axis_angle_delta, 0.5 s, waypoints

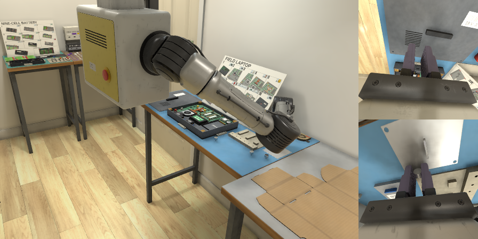R 554 -286 20, 0 0 -100, -99 16 0, 14. L 439 392 125, 0 0 -100, 100 -8 0, 15. Base. Camera -433 -840 624, 57 70 -44, 79 -62 3

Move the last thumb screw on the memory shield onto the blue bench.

right position: -5.4 2.3 2.3; rotation: 0.00 0.00 1.00 31.9; gripper: 0.0
left position: 0.0 0.0 0.0
base: 0.0 0.0 0.0
